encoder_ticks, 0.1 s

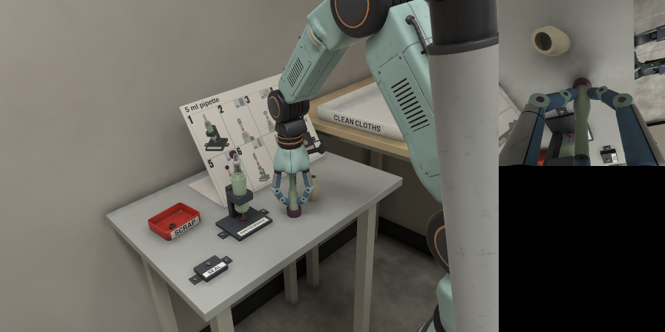R joints 19 17 110 6 43 -148, 410 -143 810, 0 0 -100, -58 82 0, 19, tips 0 -17 147, 15 8 146, -16 9 146. Torso joints 132. Base. Camera -106 541 1351, 62 -64 -46, -75 -65 -10
2263,2237,3297,2113,2534,363,19,0,-17,147,15,8,146,-16,9,146,132,0,0,2048

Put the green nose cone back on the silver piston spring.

2262,2214,3292,2102,2557,374,4,0,-13,145,9,5,143,-11,6,144,132,0,0,2048
